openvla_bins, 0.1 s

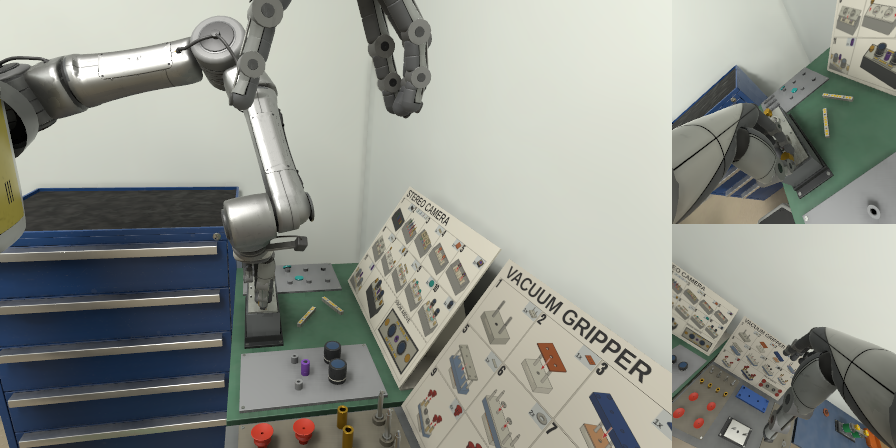R -10 -100 325, -4 94 32, 98 -2 19, 104, tips 9 -10 133, 25 112 135, 7 113 135, -11 113 131. L -146 151 845, -4 94 33, 12 33 -94, 7, tips 17 -38 133, 26 -60 135, 5 -61 135, -11 -47 60. Base. Camera 509, 4 -95 -32

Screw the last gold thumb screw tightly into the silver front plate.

128 128 128 128 128 128 255 128 128 128 128 128 128 128 128 128 128 128 128 128 128 128 128 128 128 0 128 136 130 129 124 129 128 124 130 128 128 128 128 128 128
